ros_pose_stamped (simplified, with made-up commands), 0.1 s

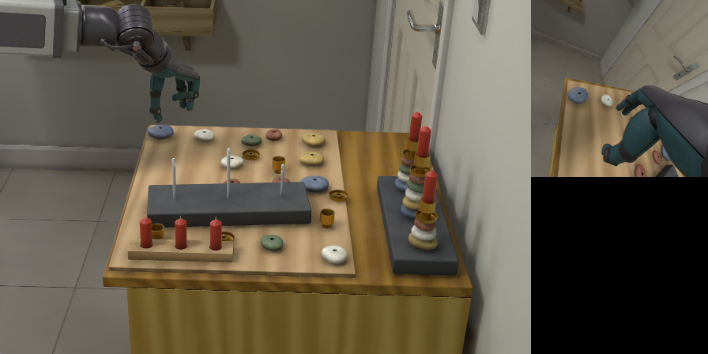R 596 162 926, -1 -1 -100, 71 71 -1, 65, tips 15 7 122, 23 88 123, 6 87 123, -9 31 78, -18 32 70. Base. Camera 572 -1483 1667, 12 87 -48, 99 -12 3
pose: {position: {x: 0.5962, y: 0.1623, z: 0.9264}, orientation: {x: -0.382, y: -0.924, z: 0.004, w: 0.002}}
gripper: {position: 0.0652}
thumb: {thumb_x: 0.0150, thumb_y: 0.0073, thumb_z: 0.1222}
index: {index_x: 0.0233, index_y: 0.0875, index_z: 0.1229}
middle: {middle_x: 0.0060, middle_y: 0.0874, middle_z: 0.1228}
ring: {ring_x: -0.0085, ring_y: 0.0315, ring_z: 0.0780}
little: {little_x: -0.0185, little_y: 0.0322, little_z: 0.0704}
base: {forward: 0.0000, left: 0.0000, turn_left: 0.000}

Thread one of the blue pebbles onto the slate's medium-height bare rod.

pose: {position: {x: 0.5842, y: 0.2100, z: 0.8993}, orientation: {x: -0.382, y: -0.924, z: 0.002, w: 0.003}}
gripper: {position: 0.0650}
thumb: {thumb_x: 0.0154, thumb_y: 0.0075, thumb_z: 0.1221}
index: {index_x: 0.0233, index_y: 0.0877, index_z: 0.1229}
middle: {middle_x: 0.0060, middle_y: 0.0873, middle_z: 0.1230}
ring: {ring_x: -0.0086, ring_y: 0.0317, ring_z: 0.0774}
little: {little_x: -0.0182, little_y: 0.0327, little_z: 0.0713}
base: {forward: -0.0001, left: 0.0001, turn_left: 0.000}
